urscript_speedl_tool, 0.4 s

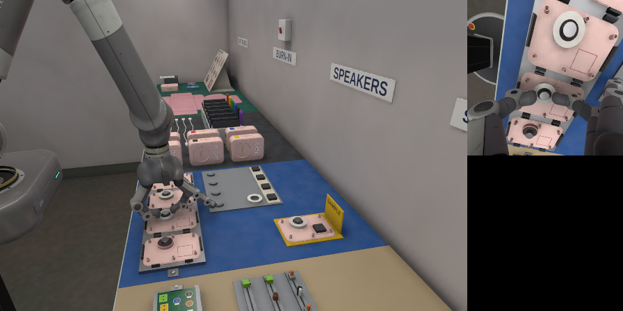R -193 483 695, 0 100 0, 90 0 44, 25, tips 0 -27 156, 30 118 163, 0 22 158, -30 123 158. Base. Camera 1307, -1 41 91, 100 2 0

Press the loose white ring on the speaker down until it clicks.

speedl(in_tool([-0.002, -0.001, 0.030, 0.00, 0.00, 0.00]), a=5)
rq_move(213)
set_thumb([0.000, 0.000, 0.000])
set_index([0.000, 0.000, 0.000])
set_middle([0.000, 0.000, 0.000])
set_ring([0.000, 0.000, 0.000])
set_base([0.000, 0.000, 0.000])
